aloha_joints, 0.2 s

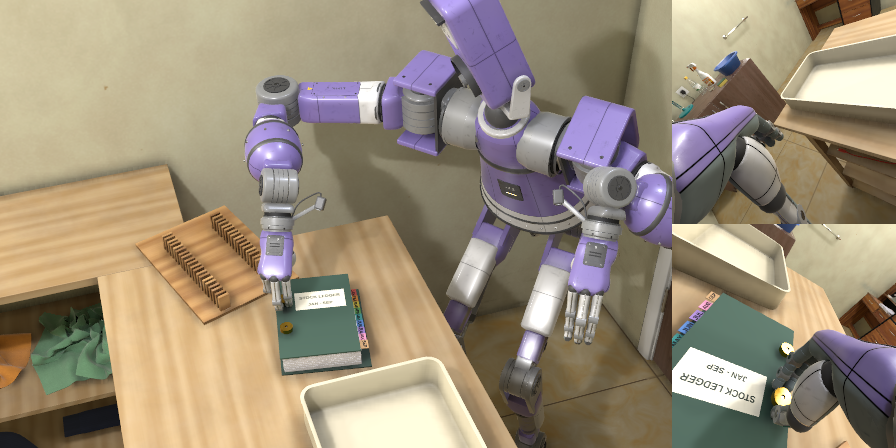R joints 117 71 -87 113 76 -52 19, 532 -249 65, 0 0 -100, 89 45 0, 20, tips 13 28 124, 25 60 125, 8 67 125, -10 43 56. L joints 90 77 -25 137 73 -102 62, 421 299 205, 0 0 -100, -97 -25 0, 96, tips 15 12 123, 21 -106 124, 4 -106 125, -13 -107 122. Torso joints 320. Base. Camera 1642 659 1378, -64 -45 -62, -55 83 -4
[1.567, 1.345, -0.435, 2.388, 1.278, -1.789, 1.080, 1.00, 0.015, 0.012, 0.123, 0.021, -0.106, 0.124, 0.004, -0.106, 0.125, -0.013, -0.107, 0.122, 2.044, 1.246, -1.520, 1.971, 1.323, -0.912, 0.330, 0.21, 0.013, 0.028, 0.124, 0.025, 0.060, 0.125, 0.008, 0.067, 0.125, -0.010, 0.043, 0.056, 0.320, 0.000, 0.000, 0.000]

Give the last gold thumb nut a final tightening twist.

[1.567, 1.344, -0.435, 2.388, 1.277, -1.789, 1.080, 1.00, 0.015, 0.012, 0.123, 0.021, -0.106, 0.124, 0.004, -0.106, 0.125, -0.013, -0.107, 0.122, 2.029, 1.238, -1.498, 1.885, 1.543, -0.893, -0.036, 0.33, 0.014, 0.022, 0.124, 0.025, 0.072, 0.124, 0.007, 0.072, 0.125, -0.010, 0.042, 0.061, 0.320, 0.000, 0.000, 0.000]
